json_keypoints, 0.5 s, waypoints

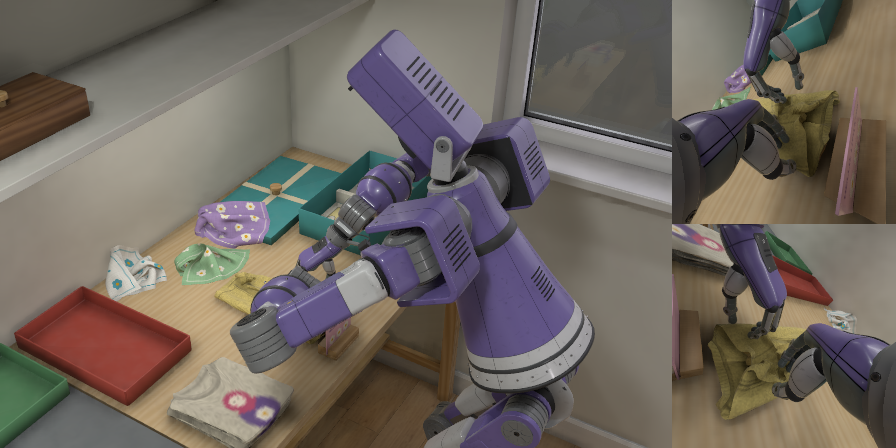R 414 -3 50, 0 0 -100, 71 71 0, 26, tips 15 26 124, 21 67 125, 4 68 125, -13 68 122. L 384 108 31, 0 0 -100, -71 71 0, 28, tips 15 -25 124, 21 -69 125, 4 -68 126, -13 -69 122. Base. Camera -459 1295 1281, 44 -70 -55, -85 -53 0
{"right": {"points": [414.3, -3.0, 169.7, 397.7, -19.3, 49.7, 430.4, 13.3, 49.6], "thumb": [14.7, 26.3, 124.5], "index": [21.3, 67.2, 125.3], "middle": [4.2, 67.8, 125.1], "ring": [-12.5, 67.9, 121.7]}, "left": {"points": [383.7, 108.0, 150.8, 366.9, 124.8, 30.8, 401.0, 90.6, 30.9], "thumb": [15.0, -25.0, 124.1], "index": [20.7, -68.6, 125.0], "middle": [3.9, -67.8, 125.7], "ring": [-12.9, -69.1, 121.6]}, "base": [0.0, 0.0, 0.000]}

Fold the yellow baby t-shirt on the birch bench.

{"right": {"points": [414.2, -1.9, 139.1, 397.3, -18.2, 19.2, 430.3, 14.7, 19.1], "thumb": [14.6, 26.3, 124.5], "index": [20.7, 67.2, 125.3], "middle": [4.2, 67.9, 125.1], "ring": [-12.5, 68.0, 121.7]}, "left": {"points": [383.2, 107.8, 135.3, 366.5, 124.5, 15.2, 400.6, 90.4, 15.5], "thumb": [14.9, -25.1, 124.1], "index": [20.7, -68.7, 125.0], "middle": [3.9, -67.9, 125.8], "ring": [-12.9, -69.2, 121.5]}, "base": [0.1, 0.0, 0.000]}
